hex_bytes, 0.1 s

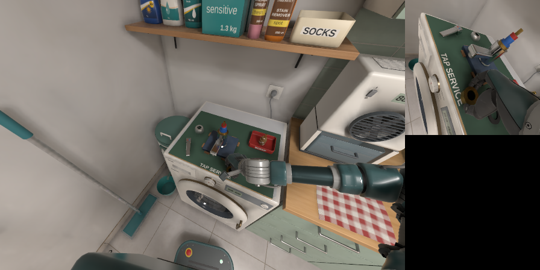R 133 581 295, 1 100 0, -22 0 97, 40, tips 15 20 124, 24 75 125, 6 74 125, -10 40 59, -21 39 54. Base. Head 12 48. Camera 601, 0 75 67, 100 0 0

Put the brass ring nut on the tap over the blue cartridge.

800800800800800800BE08008008008008008008008008008008008007FC80D7EE800800800800800
